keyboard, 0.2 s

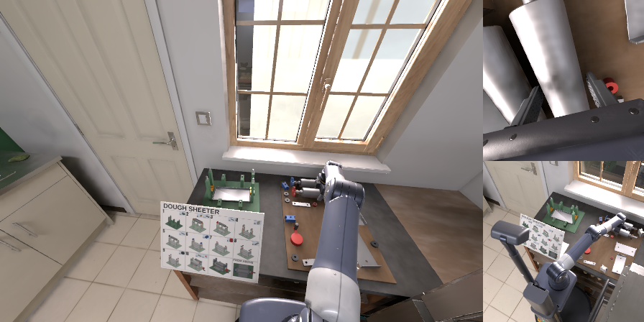R 461 749 644, 1 99 13, -12 13 -98, 67. Base. Camera 798, 0 61 79, 100 0 0

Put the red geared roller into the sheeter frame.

> f2
